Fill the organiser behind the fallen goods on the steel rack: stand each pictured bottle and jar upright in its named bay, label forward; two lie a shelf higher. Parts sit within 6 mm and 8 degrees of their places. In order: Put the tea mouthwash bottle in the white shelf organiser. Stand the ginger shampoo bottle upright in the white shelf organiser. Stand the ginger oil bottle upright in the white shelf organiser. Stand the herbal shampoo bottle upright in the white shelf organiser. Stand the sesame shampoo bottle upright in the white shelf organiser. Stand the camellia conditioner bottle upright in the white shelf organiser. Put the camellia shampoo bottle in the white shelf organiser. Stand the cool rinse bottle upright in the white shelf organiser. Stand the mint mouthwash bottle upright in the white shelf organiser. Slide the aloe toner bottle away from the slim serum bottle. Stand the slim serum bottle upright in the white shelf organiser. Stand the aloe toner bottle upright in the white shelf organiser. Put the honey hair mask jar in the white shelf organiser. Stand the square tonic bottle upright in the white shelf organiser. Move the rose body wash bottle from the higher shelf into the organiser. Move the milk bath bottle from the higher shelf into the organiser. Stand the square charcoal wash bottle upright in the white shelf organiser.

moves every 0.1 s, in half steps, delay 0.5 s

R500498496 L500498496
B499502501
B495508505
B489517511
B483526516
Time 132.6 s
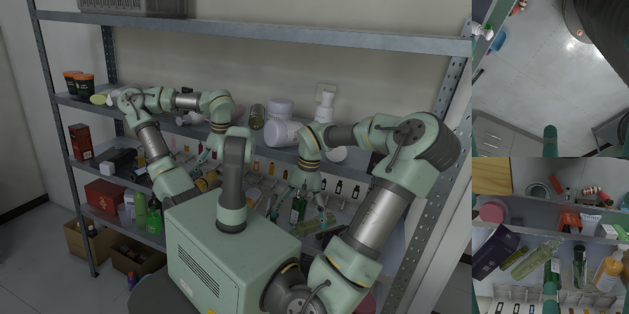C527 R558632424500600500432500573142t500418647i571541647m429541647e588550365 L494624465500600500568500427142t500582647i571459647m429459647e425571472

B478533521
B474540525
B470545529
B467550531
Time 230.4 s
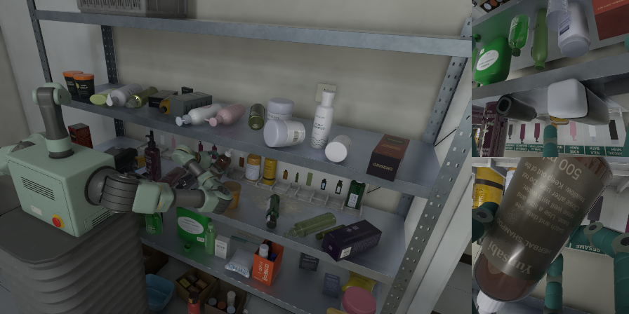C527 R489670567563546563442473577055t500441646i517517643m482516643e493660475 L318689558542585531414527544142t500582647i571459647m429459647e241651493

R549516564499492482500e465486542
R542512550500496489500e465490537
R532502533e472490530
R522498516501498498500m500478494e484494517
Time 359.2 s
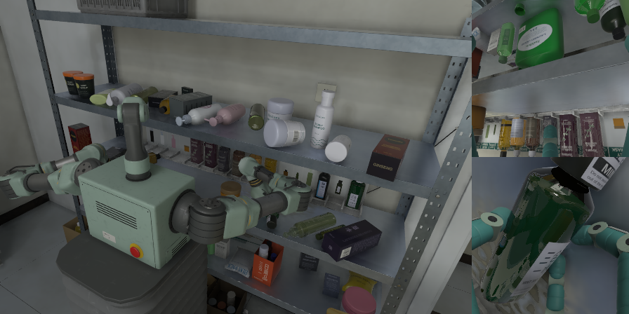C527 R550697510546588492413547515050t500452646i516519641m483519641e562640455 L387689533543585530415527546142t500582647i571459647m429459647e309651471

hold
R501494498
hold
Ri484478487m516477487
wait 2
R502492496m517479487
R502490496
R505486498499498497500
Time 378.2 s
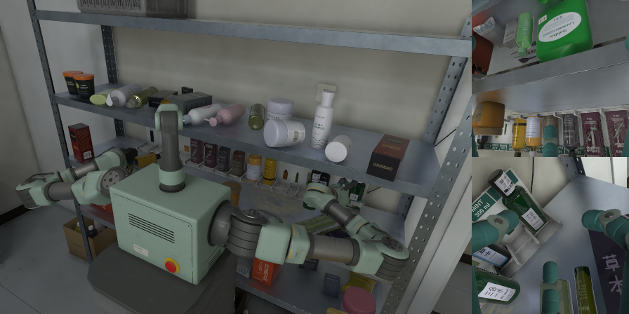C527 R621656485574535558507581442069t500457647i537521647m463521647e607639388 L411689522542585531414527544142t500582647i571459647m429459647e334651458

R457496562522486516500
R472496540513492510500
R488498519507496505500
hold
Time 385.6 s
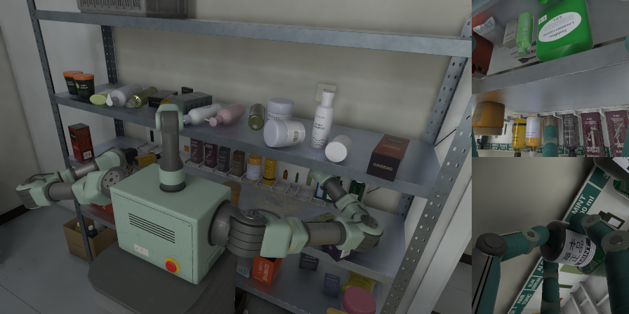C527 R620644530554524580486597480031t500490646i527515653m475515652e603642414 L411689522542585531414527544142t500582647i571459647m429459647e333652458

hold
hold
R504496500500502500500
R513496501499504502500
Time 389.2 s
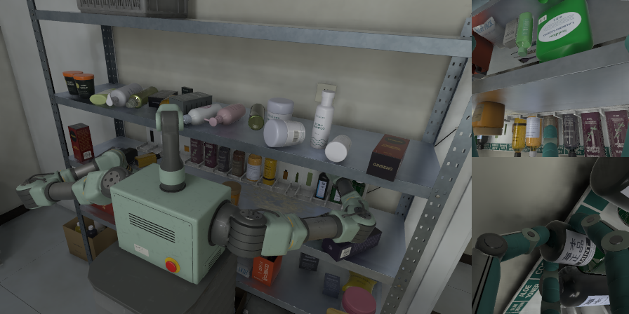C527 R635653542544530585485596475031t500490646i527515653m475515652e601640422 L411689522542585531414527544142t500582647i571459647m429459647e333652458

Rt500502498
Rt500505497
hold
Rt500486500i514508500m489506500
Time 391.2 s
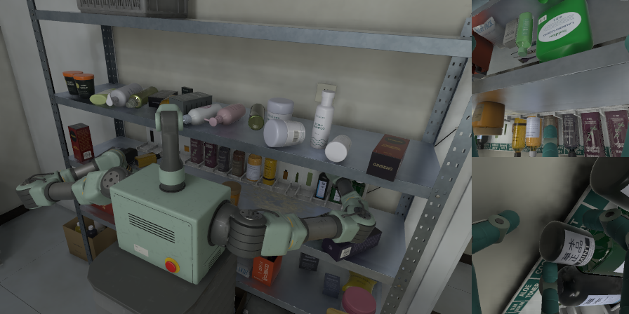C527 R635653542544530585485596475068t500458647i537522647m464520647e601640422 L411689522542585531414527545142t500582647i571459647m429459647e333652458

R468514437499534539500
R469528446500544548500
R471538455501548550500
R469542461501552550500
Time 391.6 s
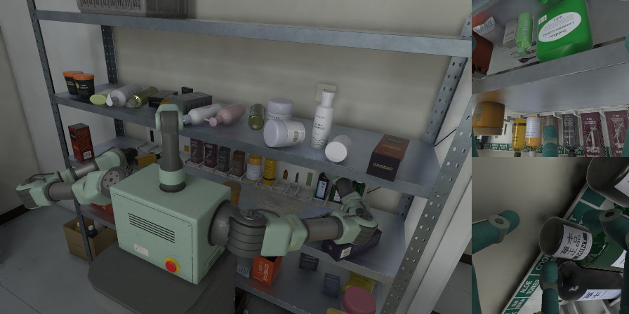C527 R634652539545530584483595474068t500458647i537521647m464520647e602640419 L411689522542585531414527544142t500582647i571459647m429459647e333652458

R468542463501554548500
R463544463502556546500
R462542460505558545500
R456542460506558544500
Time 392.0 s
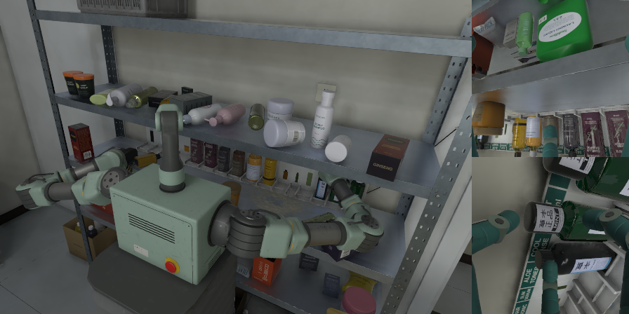C527 R628655527552541575459589480068t500458647i537521647m464520647e603642414 L411689521542585531414527545142t500582647i571459647m429459647e333652458

R454540459505560541500
R451538458505560539500
R447536456504562536500
R441534454504564536500
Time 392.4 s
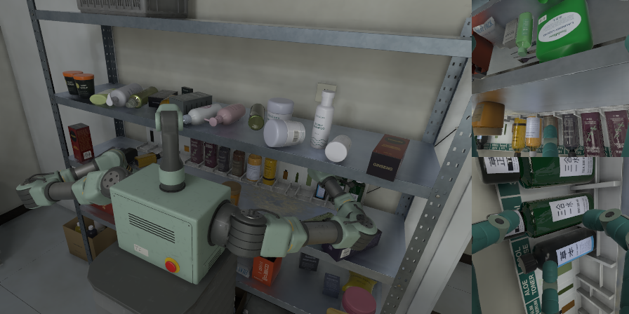C527 R622664521559557557430572499068t500458647i537521647m464520647e601645419 L411689522542585531414527544142t500582647i571459647m429459647e333652458

R439532453502564536500
R441528456504562532500
R444524457501558529500
R456516464500544522500
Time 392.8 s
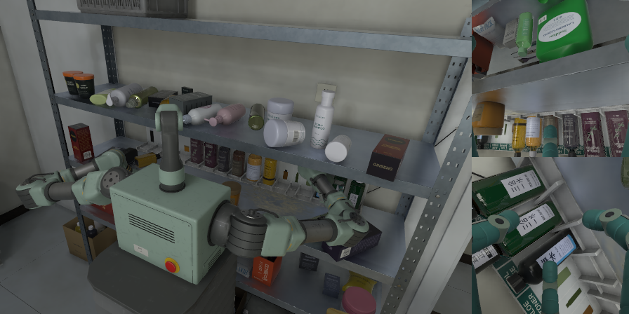C527 R614672513559571538419551529068t500458647i537521647m464520647e598647425 L411689522542585531414527544142t500582647i571459647m429459647e333652458

R471510475500530515500
R486504486
hold
hold
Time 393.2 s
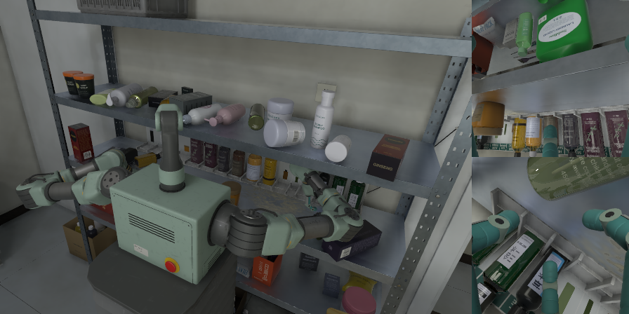C527 R603679505553583518428533561068t500458647i537521647m464520647e596646430 L411689522542585531414527544142t500582647i571459647m429459647e333652458

hold
hold
hold
hold
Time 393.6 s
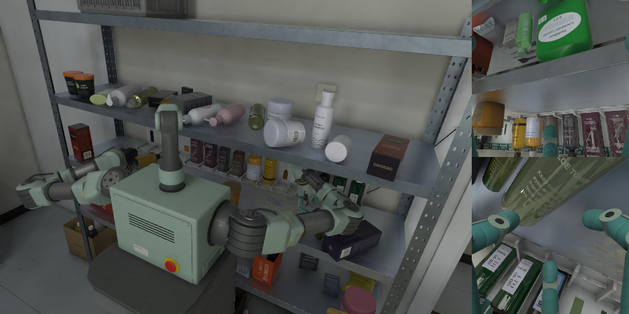C527 R597682500547588507439526575068t500458647i537521647m464520647e596641432 L411689522543585531414527544142t500582647i571459647m429459647e333652458

R501498498
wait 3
R497500497499504502500t500492500i506504500m493505500
R496502494498508506500t500483500i513508500m485509500
R492506488493514512500t500484500i513508500
R490510483490520518500
R488514476489522521500
R487514473490522524500
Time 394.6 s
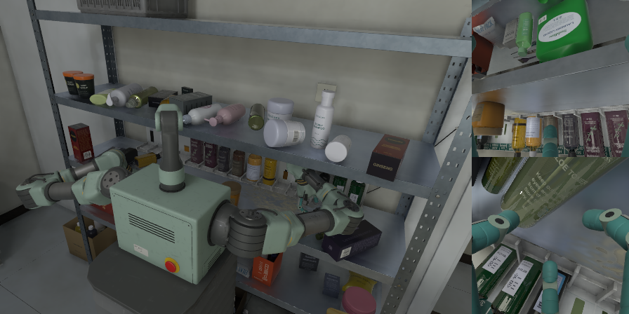C527 R597682500547588507439526575068t500458647i537521647m464520647e596641432 L411689522543585531414527544142t500582647i571459647m429459647e333652458

R491510475492518520500
R494506482494512515500
R496502490
hold
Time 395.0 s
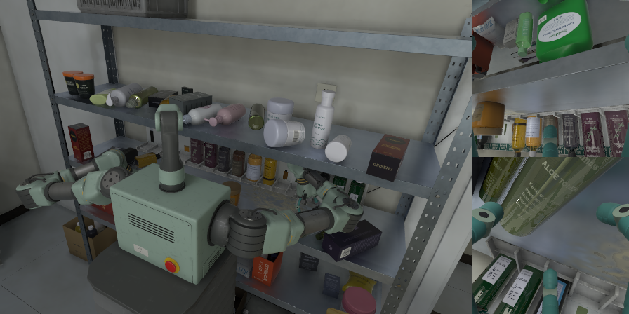C527 R595683499541591500444525579099t500442647i550529647m450529647e596639433 L411689522543585531414527544142t500582647i571459647m429459647e333652458

hold
hold
R499500491500502504500
R497504486500504511500
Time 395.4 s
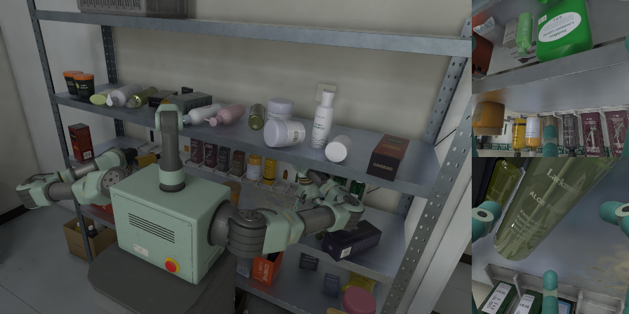C527 R593686495529595491450523584101t500441647i551530647m449529647e596637433 L411689522542585531414527545142t500582647i571459647m429459647e333652458

R492512477498508521500
R488520471497510527500
R489528469498510525500
R491530475498508521500
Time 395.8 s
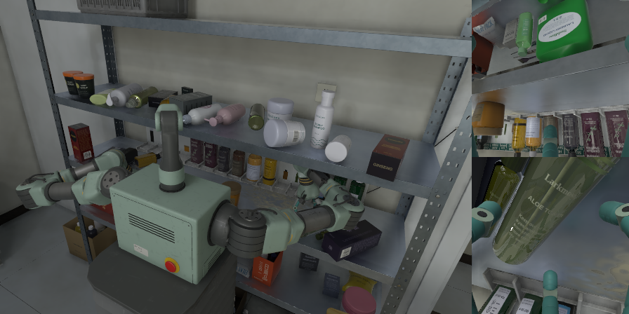C527 R593686494528596490450523584101t500441647i551530647m449529647e596637433 L411689522543585531414527544142t500582647i571459647m429459647e333652458

R496524483499506513500
R498516490
hold
hold
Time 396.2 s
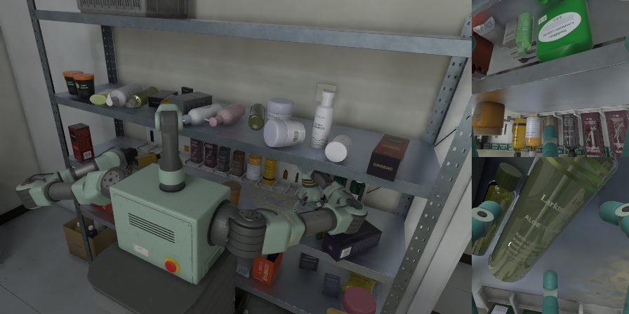C527 R591689491515598488452518586101t500441647i551530647m449529647e598638430 L411689522543585531414527544142t500582647i571459647m429459647e333652458

hold
Rt500507500i497498500m503498500
Rt500514500i490494500m510494500
Rm510494500
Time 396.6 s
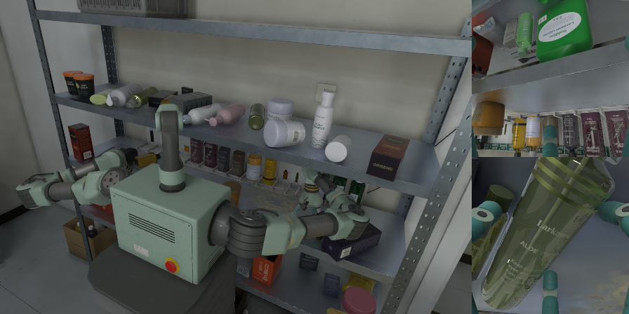C527 R590693488508599487454515587101t500441647i551530647m449529647e599642427 L411689522542585531414527544142t500582647i571459647m429459647e333652458

Ri490494500m510494500
Rt500498499i494496499
Rt500512498i479487495m522487495
Rt500526494i466479487m535479486
Rt500531492i465479484m536478483
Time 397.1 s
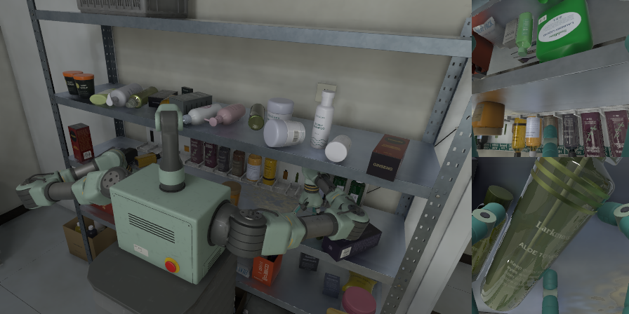C527 R589693488508599487454515587092t500447647i548528647m453527647e599642427 L411689522542585531414527544142t500582647i571459647m429459647e333652458

Rt500538489i469478483m531478483
Rt500534491i483482491m517482491
Rt500527495i497488499m503487499
Rt500520497i507492503m493492503
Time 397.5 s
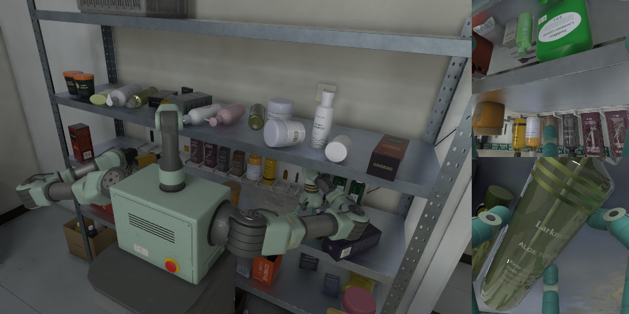C527 R589693488508599487454515587075t500450647i537523646m463523647e599642427 L411689522542585531414527544142t500582647i571459647m429459647e333652458

Rt500516498i511494504m489494504
Rt500513499i514496504m486496504
Rt500510499i516497504m484497504
R498502499t500509500i514498503m486498503
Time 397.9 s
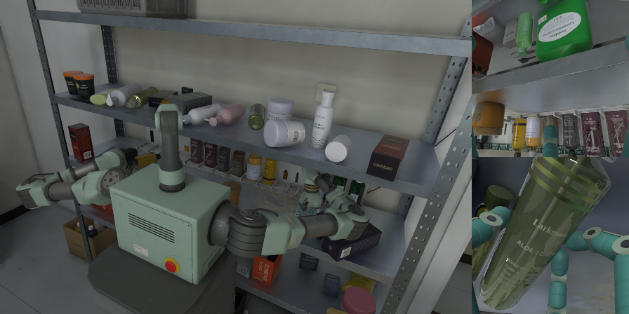C527 R589693488508599487454515587045t500451646i511518639m490518639e599642427 L411689522542585531414527545142t500582647i571459647m429459647e333652458

R497500503t500508500i511498502m489498502
R494498508i508498501m492498501
R490496513t500510499i504497500m496497500
R489496517t500514499i498494499m502494499
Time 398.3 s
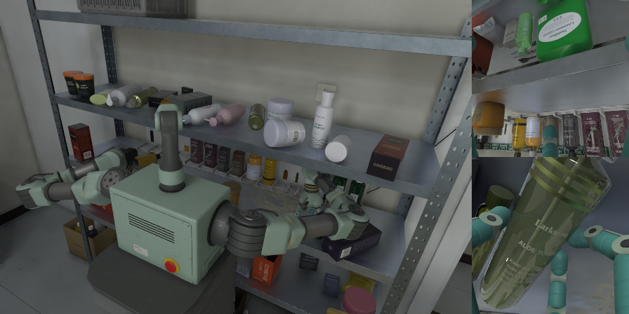C527 R590693488508599487454515587050t500450647i516520643m485520643e599642427 L411689522543585531414527545142t500582647i571459647m429459647e333652458

R486494522t500519497i490490496m510490496
R483494530t500524496i484487494m516487494
R478494538t500523496i487488495m513488495
R474494541t500520497i491490497m508490497
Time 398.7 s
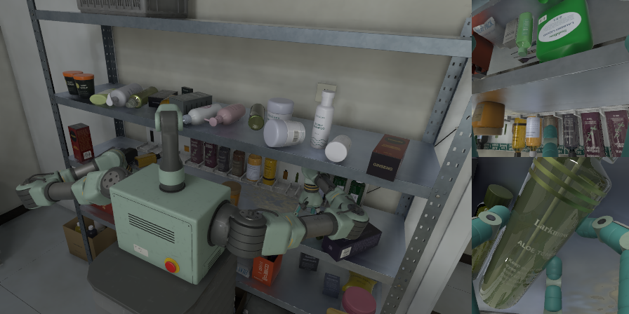C527 R589693489508599487454515587064t500449647i528521646m473521646e598642427 L411689522542585531414527545142t500582647i571459647m429459647e334652458

R473496543t500515497i499491498m501494499
R474496541t500512498i503492499m497495500
R478496536t500510499i505493500m495496501e470510542
R482498527t500509499i506494500m493497501e475510535
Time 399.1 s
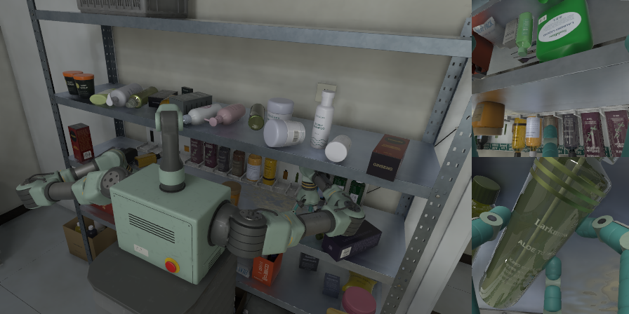C527 R587693494508599487454515587059t500451647i525521645m476519645e596641433 L411689522542585531414527544142t500582647i571459647m429459647e333652458

R488500519i506495501m493497501
R493500512i505495500
R494500508t500514498i499493499m501494499
Rt500518497i493490497m508491497
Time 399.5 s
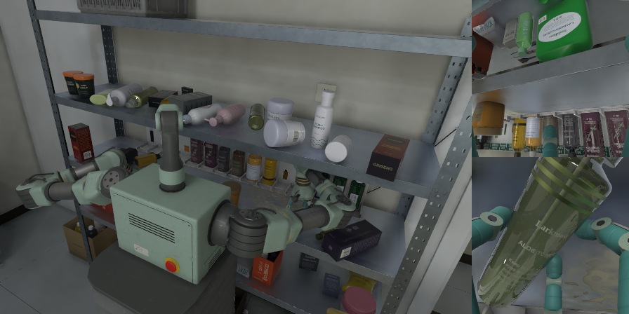C527 R583693501508599487454515587059t500451647i526521645m476519645e592641439 L411689522542585531414527544142t500582647i571459647m429459647e333652458

Rt500522496i489488495m512488495
Rt500521497i490488496m510489496
Rt500519497i492492497m508491497
Rt500517498i494493498m506493498
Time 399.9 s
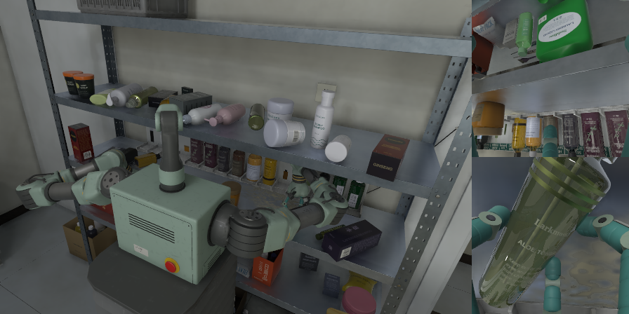C527 R580693505508599487454515587064t500450647i529520646m472520646e588642444 L411689522543585531414527544142t500582647i571459647m429459647e333652458

R502496496t500515498i496494498m504494498
hold
hold
hold
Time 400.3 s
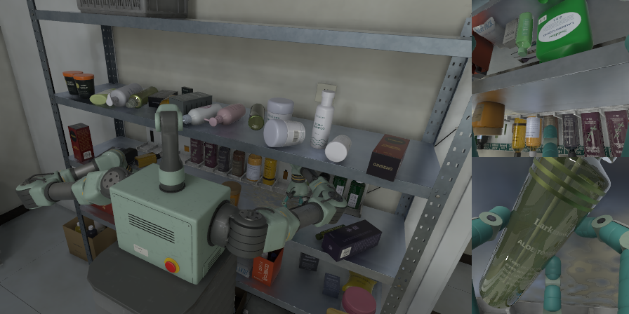C527 R580693506508599487454515587061t500450647i527519645m474519645e588642445 L411689522542585531414527544142t500582647i571459647m429459647e333652458

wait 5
Rt500512499i498495500m502495500
Rt500502500i509502502m490502502
Rt500492500i521508502m479508502
Rt500490500i523509501m476510501
Rt500489499i520508499m480508499
Rt500495500i509504499m491504499
Rt500499500i503501500
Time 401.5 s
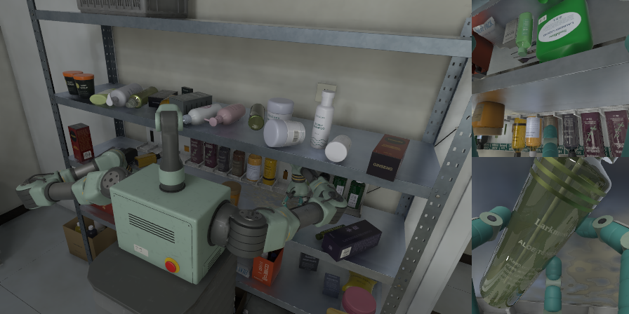C527 R580693506508599487454515587062t500451647i528520645m473520645e588642444 L411689522543585531414527544142t500582647i571459647m429459647e333652458

hold
hold
hold
R499494497
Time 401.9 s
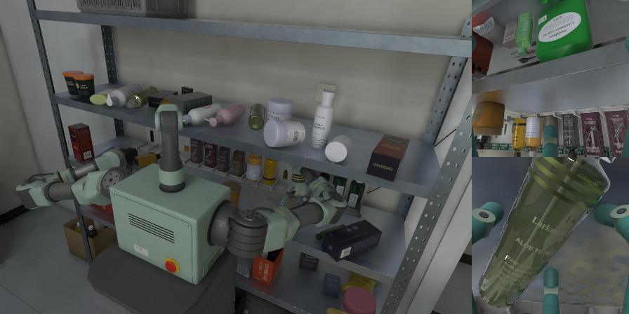C527 R580693506508599487454515587099t500441647i549529647m451529647e588642444 L411689522543585531414527544142t500582647i571459647m429459647e333652458

R500490500502498496500
R501478507504492486500
R505466513508488475500
R517454522512480462500
R530450526515474450500
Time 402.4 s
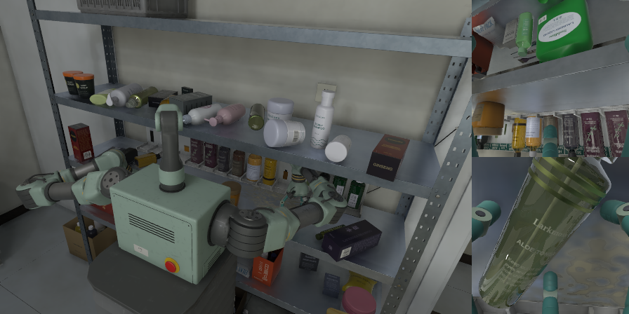C527 R580693506508599487454515587104t500440647i552530647m448530646e588642444 L411689522543585531414527544142t500582647i571459647m429459647e333652458

R550440525513472443500
R564436518509472441500
R580438501505476446500
R589446479500480454500e526480468
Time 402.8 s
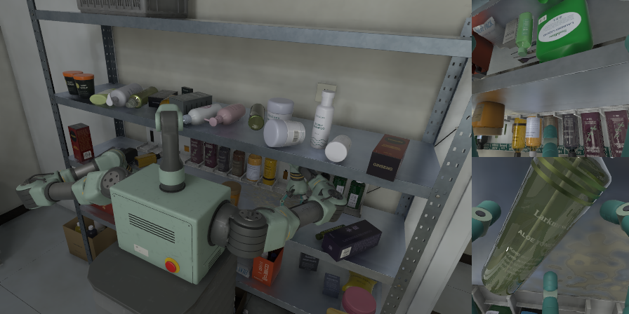C527 R580690508515598490452516586104t500440647i552530647m448530646e588640445 L411689522542585531414527544142t500582647i571459647m429459647e333652458

R595458455494486463500e535486454
R594468435488490471500
R593478422483494478500
R592484410481498483500
